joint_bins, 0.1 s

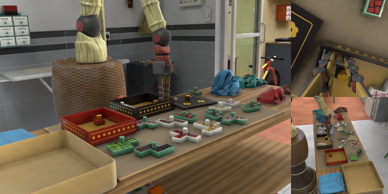R joints 9 15 41 102 1 22 -6, 485 -71 62, -1 0 -100, -6 -100 0, 19. Torso joints 273. Base. Camera 1042 -1245 398, -47 85 -24, 88 47 -4

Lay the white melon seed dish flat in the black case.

128 126 127 129 128 131 129 52 128 128 128 128
